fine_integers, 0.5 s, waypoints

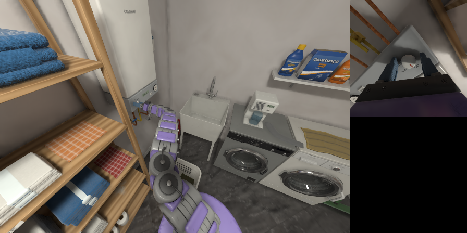R 867 -92 1260, 86 52 0, -44 73 52, 60. Base. Camera 46 92 1812, 62 -42 -66, -56 -83 0
86651,-9196,125963,45,16349,8485,6004,0,0,0

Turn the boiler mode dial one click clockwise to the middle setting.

86751,-9161,126037,63,16347,8463,2503,11,-20,0
